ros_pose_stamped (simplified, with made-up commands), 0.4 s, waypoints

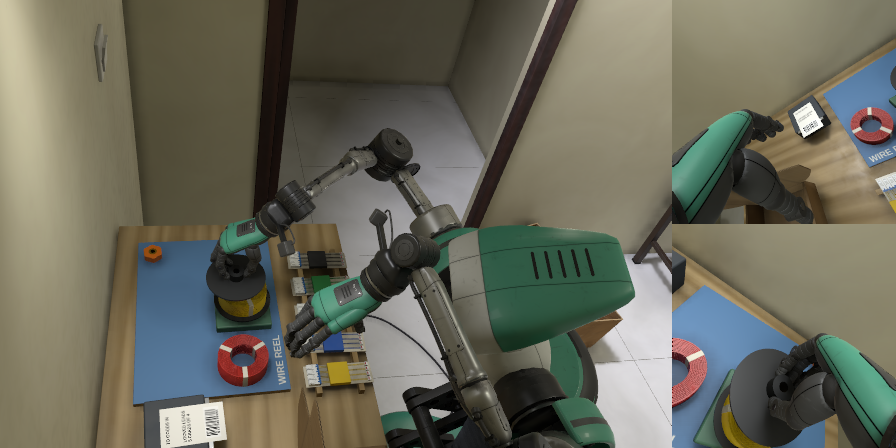R 564 -304 151, 0 0 -100, 98 -19 0, 25, tips 15 26 124, 22 66 126, 4 66 125, -12 61 122, -28 63 109. L 472 -13 318, 0 0 -100, -100 0 0, 96, tips 15 12 123, 21 -106 124, 4 -106 125, -13 -107 122, -28 -104 102. Base. Camera 741 538 1154, -29 -66 -69, -95 27 15
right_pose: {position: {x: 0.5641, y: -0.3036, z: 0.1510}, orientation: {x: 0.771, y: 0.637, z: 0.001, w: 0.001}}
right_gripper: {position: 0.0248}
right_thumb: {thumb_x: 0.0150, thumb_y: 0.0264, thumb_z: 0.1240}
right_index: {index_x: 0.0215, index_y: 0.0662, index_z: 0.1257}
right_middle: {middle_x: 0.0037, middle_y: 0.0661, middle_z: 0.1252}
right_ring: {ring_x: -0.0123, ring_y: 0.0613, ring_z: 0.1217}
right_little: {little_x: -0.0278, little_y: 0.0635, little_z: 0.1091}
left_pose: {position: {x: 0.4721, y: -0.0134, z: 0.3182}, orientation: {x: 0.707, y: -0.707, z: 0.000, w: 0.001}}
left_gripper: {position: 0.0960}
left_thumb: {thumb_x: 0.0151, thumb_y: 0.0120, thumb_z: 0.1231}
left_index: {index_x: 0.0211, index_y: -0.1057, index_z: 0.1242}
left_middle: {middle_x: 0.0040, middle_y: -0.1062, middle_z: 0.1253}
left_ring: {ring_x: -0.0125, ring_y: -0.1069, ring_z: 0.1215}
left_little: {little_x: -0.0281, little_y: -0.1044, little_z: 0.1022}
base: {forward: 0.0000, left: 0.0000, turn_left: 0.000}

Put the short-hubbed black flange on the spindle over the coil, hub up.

right_pose: {position: {x: 0.5485, y: -0.3157, z: 0.1457}, orientation: {x: 0.776, y: 0.631, z: -0.004, w: 0.003}}
right_gripper: {position: 0.0098}
right_thumb: {thumb_x: 0.0161, thumb_y: 0.0397, thumb_z: 0.1208}
right_index: {index_x: 0.0204, index_y: 0.0574, index_z: 0.1232}
right_middle: {middle_x: 0.0039, middle_y: 0.0623, middle_z: 0.1240}
right_little: {little_x: -0.0278, little_y: 0.0634, little_z: 0.1091}
left_pose: {position: {x: 0.4724, y: -0.0133, z: 0.3181}, orientation: {x: 0.707, y: -0.707, z: 0.000, w: 0.000}}
base: {forward: 0.0001, left: 0.0000, turn_left: 0.000}
